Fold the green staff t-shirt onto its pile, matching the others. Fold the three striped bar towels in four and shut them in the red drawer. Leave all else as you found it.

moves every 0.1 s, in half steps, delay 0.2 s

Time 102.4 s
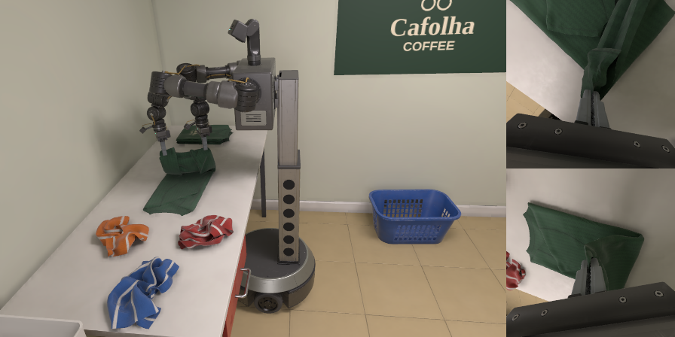C527 R379686662508598481464521591004e408598723 L430686675503600492464509593002e397588637

hold
hold
hold
hold
hold
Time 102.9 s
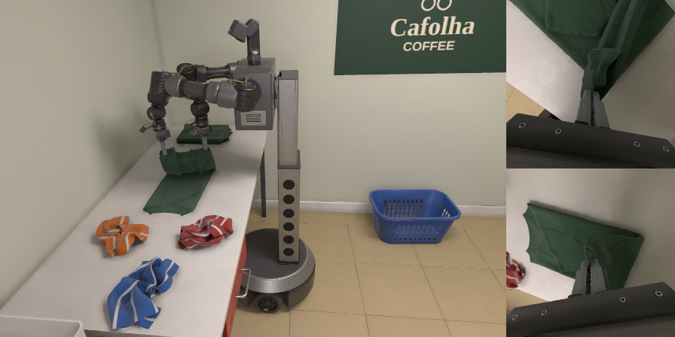C527 R379686662508598481465521591004e408598723 L430686675503600492464509593002e397588638

hold
hold
hold
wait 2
R499498498500504500500 L499498491500504500500
R498496494497508500500 L498498480503508500500
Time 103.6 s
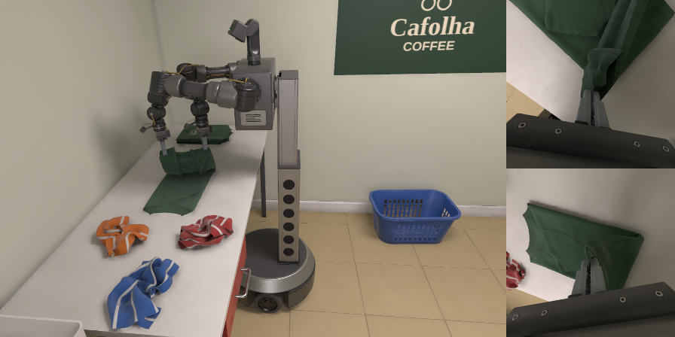C527 R379686662508598481465521591004e408598723 L430686675503600492464509593002e397588638

R496496491497512500500 L494498465506512501500
R495494489496516501500 L490498455507516500500
R494492487496520501500 L488496449507520500500
R494492487494522499500 L489496447507522500500
R494492487496522498500 L491496445507522503500
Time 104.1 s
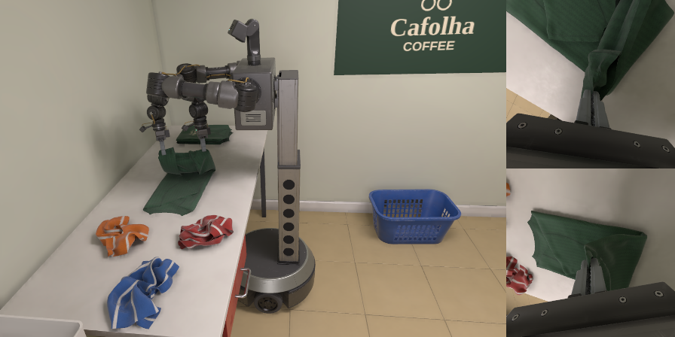C527 R377684660505597477477524594004e408599725 L428685665502600497477504597002e395588627

R494492487494522499500 L491496445508522501500
R495492486496522501500 L489496444508522501500
R495492486496522501500 L489496444507522500500
R494492487494522499500 L489496444506522501500
R492492489494522499500 L491496445507522500500e513496412
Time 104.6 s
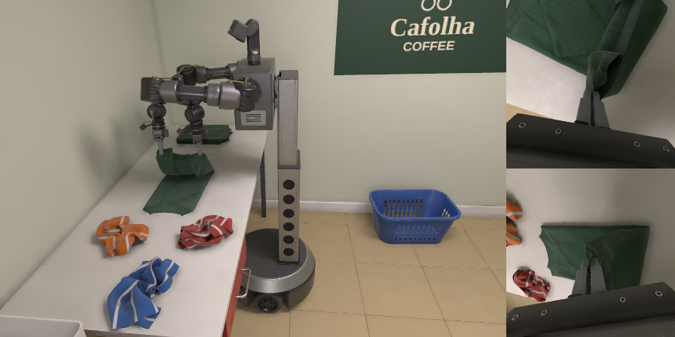C527 R376682657501596473496527596004e408600726 L425684651501600503496497600002e394588606

R493492490494520499500 L491496450508520501500e517500410
R495494489497518500500 L491496457506518501500
R497496492497514500500 L494496465504514502500
R498496494498510501500 L495498476503510500500
L497498490
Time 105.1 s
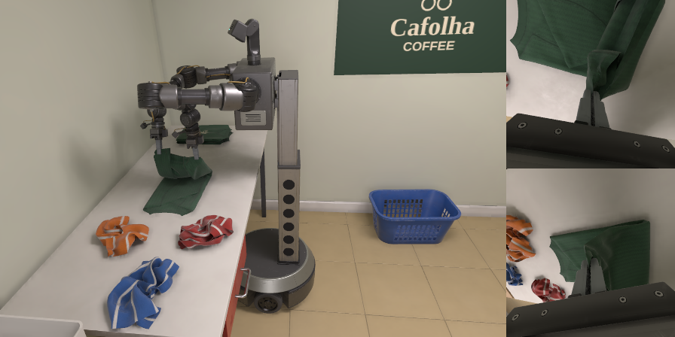C527 R375681654497595470510530595004e408601727 L423683641501600508510492599002e398589587

L499500498
hold
hold
R500500500
hold
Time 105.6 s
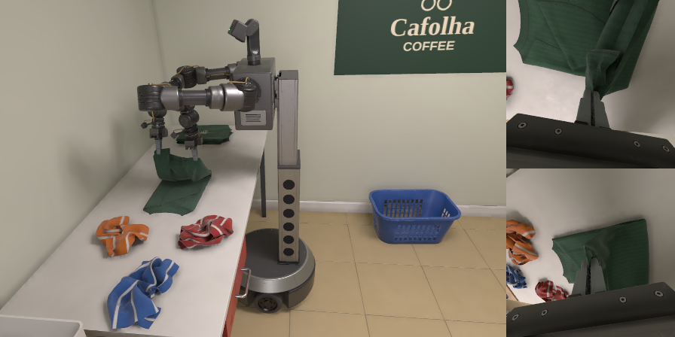C527 R374681654496595469511531594004e407601727 L423683639501600508512492599002e399589584

hold
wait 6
R500500503 B500500501
L500498503 B500500502
R500500503 L500498503500502500500 B500500504
R501498504499502498500 L500500503 B500500505
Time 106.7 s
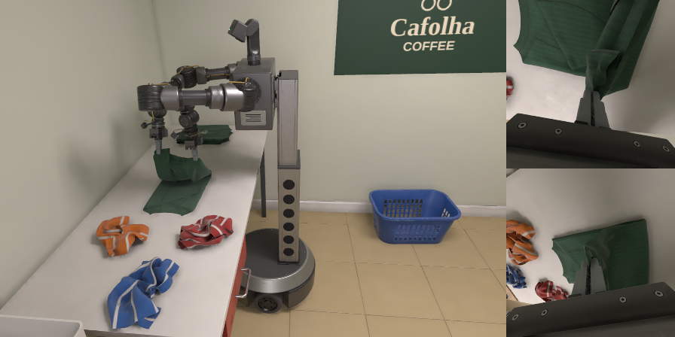C527 R374681654496595469511531594004e407601727 L423683639501600508512492599002e399589584

R500498507 L498500504 B500500507
R499500508500502500500 L497500507500502500500 B500500508
R498500511500502500500 L496500508 B500500510
R498500514500504500500 L497500510500504500500 B500500511
R497500520500506500500 L496500512 B500500513
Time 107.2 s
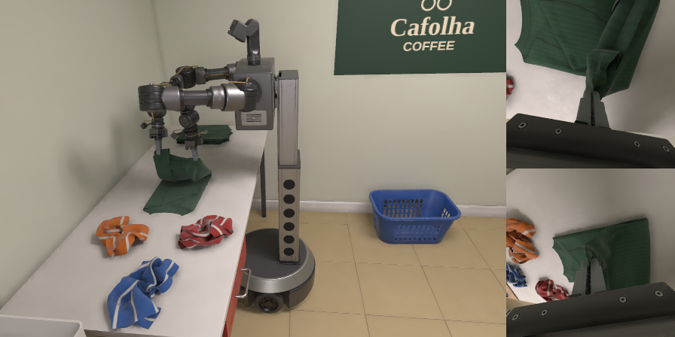C527 R375681652497595469510531595004e406601726 L423683638501600508511492599002e401589582

R498500521 L495498513500506500500 B500500514
R497500524500504500500 L494498516500506500500 B500500515
R495498528500506500500 L493500517501506502500 B500500516
R495500531500508500500 L494500519503506500500 B500500517
R493500532500508500500 L492500520502506499500 B500500518
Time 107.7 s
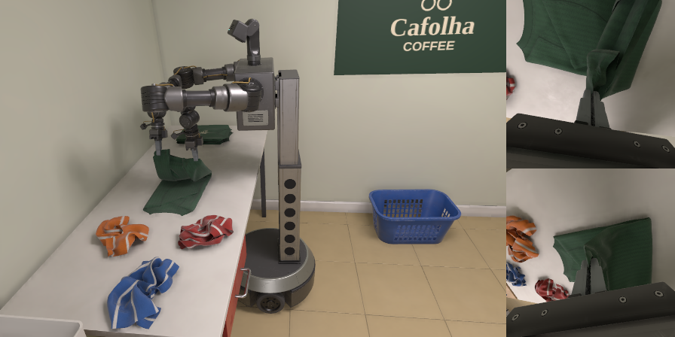C527 R375681651497595469509531595004e402602726 L424683637501600508510492599002e404589580

R496500532500506500500 L491500521500508500500 B500500520
R494498536500506500500 L489500523500508500500 B500500521
R494500536500508500500 L490498524500508500500 B500500521
R492500540500510500500 L490498527500508500500 B500500522
R493500542500510500500 L490500527500510500500 B500500523
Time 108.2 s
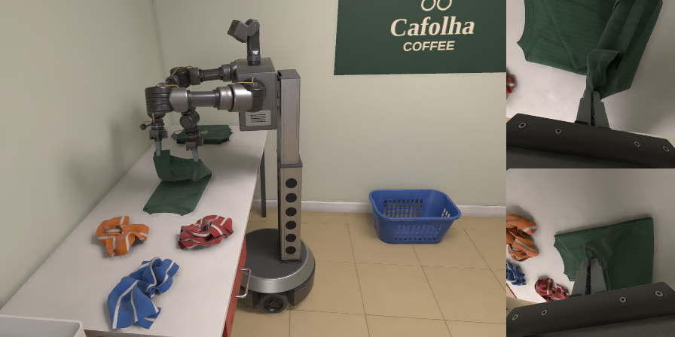C527 R375681650497595469508531595004e397602727 L424683636501600509509491599002e410589577

R493498545500510500500 L488500528500510500500 B500500524
R493500545500508500500 L488500528500510500500 B500500524
R492500547500510497500 L486500529500508500500e489492530 B500500525
R492500547499510498500 L488500531501510502500 B500500525
R492498547500510500500 L486498532501510502500 B500500525
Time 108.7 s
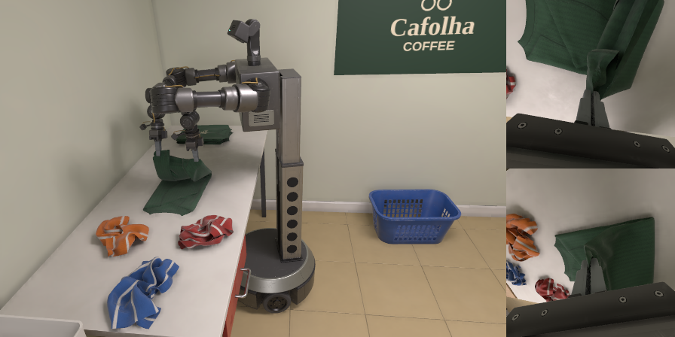C527 R375681649497595469508531595004e391603728 L424683636501600509508491599002e416589575

R492500550500510500500 L487498534500510500500 B500500526
R492500550500510500500 L486500532500510500500 B500500526
R490500551500512500500 L486500532500512500500 B500500526
R492500550500512500500 L486500532500512500500 B500500526
R492500550500510500500e498492548 L486498532500510500500 B500500526
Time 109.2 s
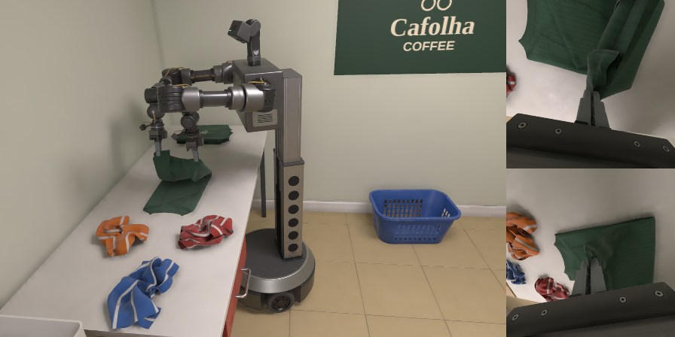C527 R375681648497595469508531595004e385603729 L424683636501600509508491599002e422589574

R492500550500510500500e496492547 L486500532500510500500 B500500526
R490498551500512500500 L484498533501510502500 B500500525
R490500551502512499500 L487498534500512500500 B500500525
R490500551500510500500 L486498535500512500500 B500500524
R492500550500510500500 L486500532500510500500 B500500524
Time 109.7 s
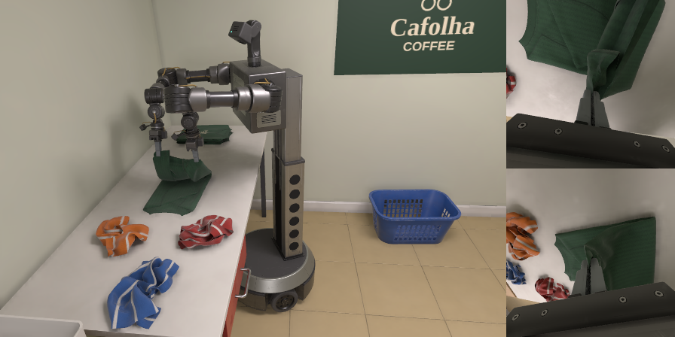C527 R375681648497595469508531595004e380603729 L424683635500600509508491599002e428589574

R493500549500510500500 L486500532500510500500 B500500523
R492498547500510500500 L488500531500510500500 B500500523
R491500546500510500500 L488500528501510502500 B500500522
R493500545500510500500 L487500526501510502500 B500500521
R494500543500510500500 L488500528500510500500 B500500520
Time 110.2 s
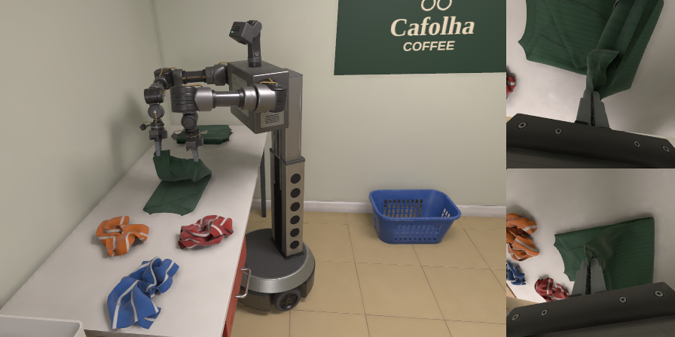C527 R375681649497595469508531595004e375603730 L424683636501600508509492599002e434589575

R493498542500508500500 L488500528500508500500 B500500519
R492500540500508500500 L490500527500508500500 B500500518
R492500537500508500500 L490498524500508500500 B500500517
R496500535500508500500 L492498523500508500500e490494524 B500500515
R494498533500508500500 L491500521500508500500e491494521 B500500514
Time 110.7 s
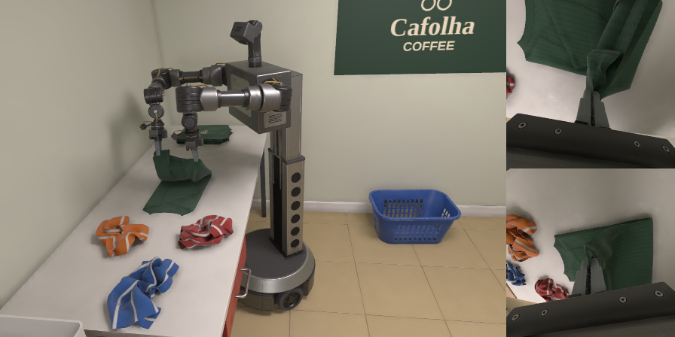C527 R375681650497595469508531595004e372603731 L424683637501600509509491599002e438590577

R494500533500508500500 L491500521500506500500e492494523 B500500513
R496502530 L491502519500506500500 B500500512
R496500525499506498500 L493498517500506500500 B500500510
R496498522 L493498515500506500500 B500500509
R496500522502506499500 L495500513 B500500508
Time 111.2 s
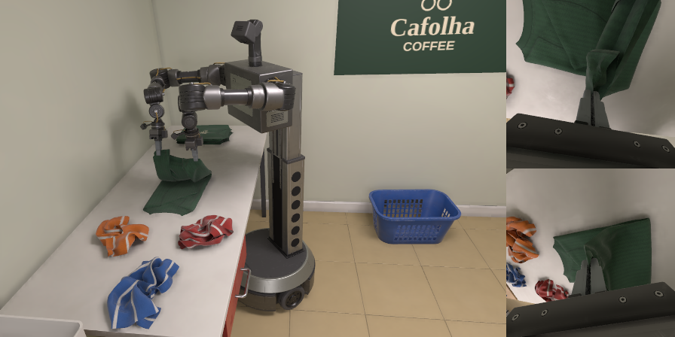C527 R375681652496595469509531595004e370603732 L423683638501600508510492599002e440589579

R498500518 L496500512501504502500 B500500506
R498500514500504500500 L497500510 B500500504
R496500512 L497500507500504500500 B500500503
R498500511500502500500 L497500507
R499498508500502500500
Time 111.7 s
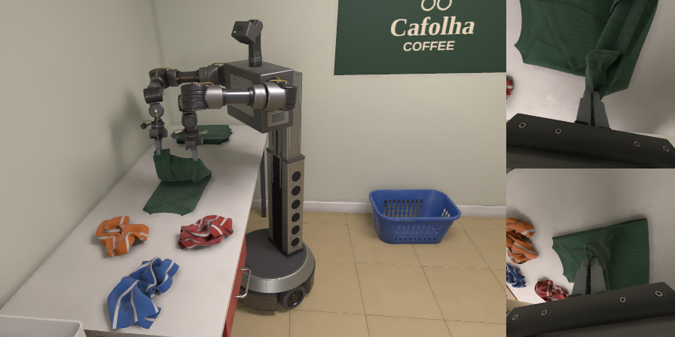C527 R374681653497595469511531594004e369603734 L423683639500600509511491599002e441589580

R500498507 L498498504
R501498504500502500500 L500498503500502500500
R501500502 L500500503
hold
hold
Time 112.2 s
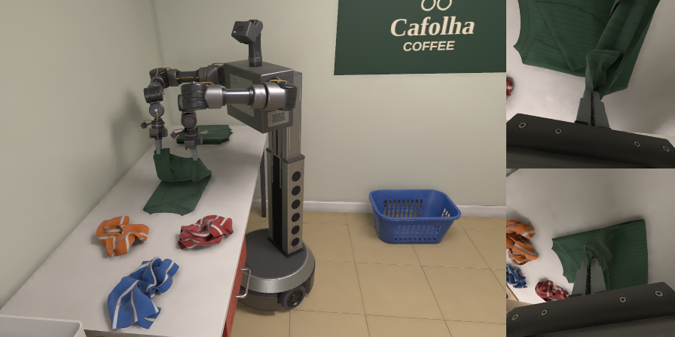C527 R374681655496595469512531594004e369603735 L423683640501600508513492599002e441589582

hold
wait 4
R497502490 L500502493
R497504478502500499500 L498504487
R494508465503500500500 L497506478503500500500
R495512455504500499500 L497510472504500499500
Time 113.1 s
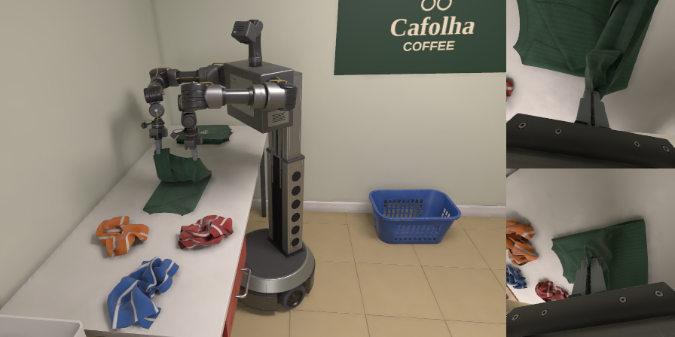C527 R374681654496595470512531594004e369604732 L422684639501600508513492599002e441589581

R493516449504500499500 L496514466504500499500
R492516447504500499500 L496516466504500499500
R491518450504500502500 L496516466504500499500
R491520450504500502500 L497520468504500499500
R492524451504500499500 L496522466504500499500
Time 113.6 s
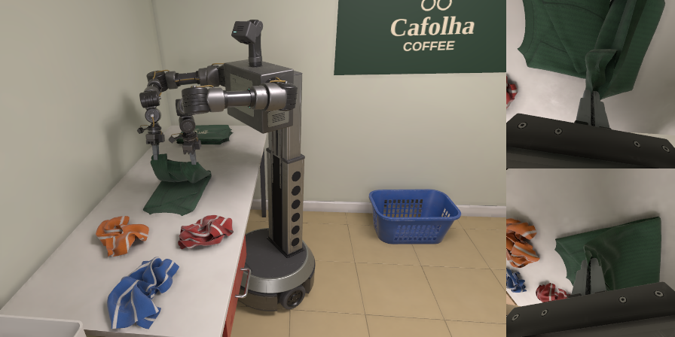C527 R372685642497596473512527596004e369605718 L421687632501599512513488599002e444592573

R492526451504500499500 L496522466504500499500
R494526453504502499500 L496524466504500499500
R495526455506502501500 L495524469504500499500
R494528457506500501500 L495526469506500501500
R495530459506500501500 L496526471
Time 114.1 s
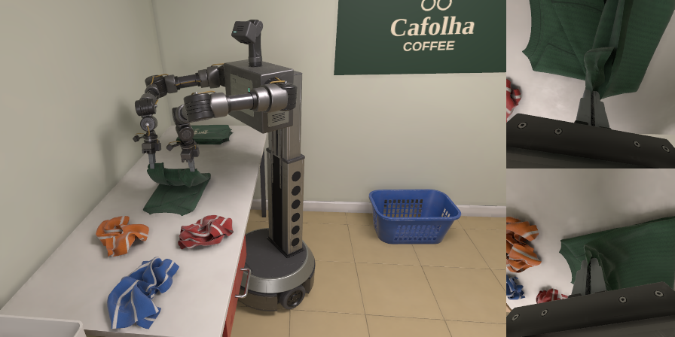C527 R370691630498597477512523597004e371608703 L420692623502599515512485598002e447597565

R495530462504500502500 L498530470504500499500
R495532462505500504500 L496530471504500499500
R494536465506500505500 L495534472504500499500
R494538465508502504500 L495536472506500501500
R496542466508502504500 L496540471
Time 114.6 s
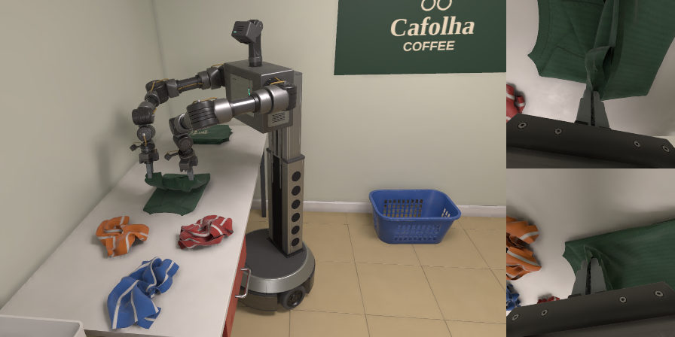C527 R369699620496598482511518598004e376613688 L419700616503598519512481597002e451603560

R496544466506500505500 L496542471504500499500
R495546469506500505500 L496544473504500499500
R495546472506500505500 L496544473506500501500
R496546473505500504500 L498544477
R497540478505500504500 L498538480503500500500
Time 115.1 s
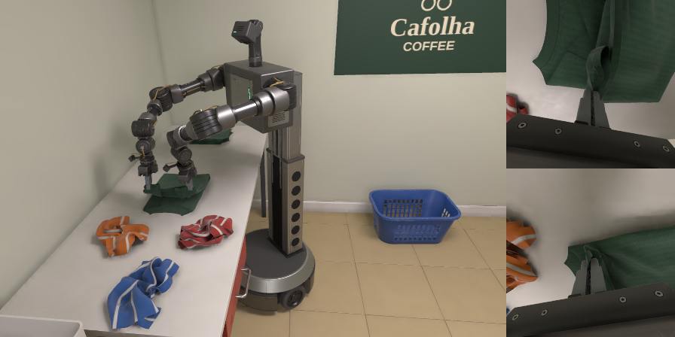C527 R367710612493599488511512599004e385619673 L418710609503597523512477596002e454611556

R498532484 L497530485503500500500
R497522490504502502500 L497520490
L498510494502500499500
R500504497501500502500
R500500500
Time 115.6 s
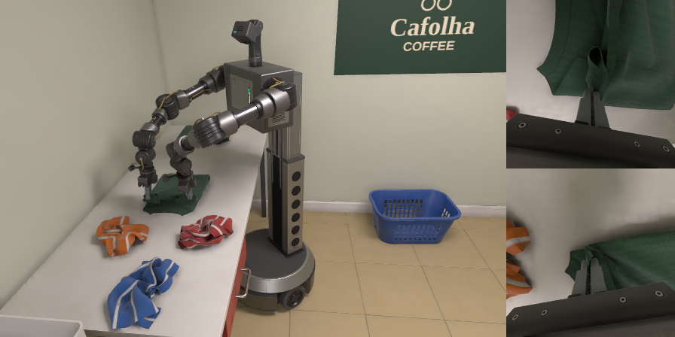C527 R366718607491599492512509599004e393624664 L417718605503597525512474596002e455616555

L501500502
hold
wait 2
R500498500
hold
hold
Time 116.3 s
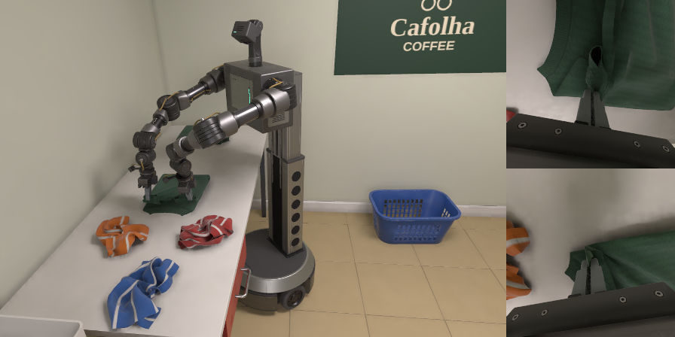C527 R367718607490599492511509599004e393624664 L417718605503597526512474596002e455616555

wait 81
R507502500500500503511 L496502501496500501513
R514504500502500506536 L491504501491498501538
R513506501 L492504503487498502500
R506506501501500502540 L496504505482500503540
R501506504500500500534 L501506504478502503539e474488536
